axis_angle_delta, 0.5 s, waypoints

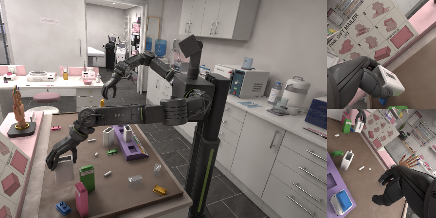R 523 -119 1067, 0 0 -100, 82 57 0, 36, tips 12 15 105, 18 63 106, 4 63 106, -11 64 103, -23 65 92. L 649 414 981, 0 0 -100, -96 -29 0, 57, tips 13 -8 105, 18 -78 106, 3 -77 105, -11 -76 102, -22 -73 92. Base. Camera 444 1053 1452, -21 -91 -35, -98 18 10

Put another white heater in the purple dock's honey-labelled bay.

right position: 0.0 0.0 0.0; gripper: 3.6; thumb: 0.0 0.0 0.0; index: 0.0 0.0 0.0; middle: 0.0 0.0 0.0; ring: 0.0 0.0 0.0; little: 0.0 0.0 0.0
left position: -1.3 -1.2 7.7; rotation: 0.00 0.01 -1.00 4.7; gripper: 4.3; thumb: 0.0 -1.8 -0.2; index: 0.0 0.7 0.1; middle: 0.0 0.8 0.0; ring: 0.0 0.1 0.0; little: -0.1 -0.3 -0.1
base: 0.0 0.0 0.0
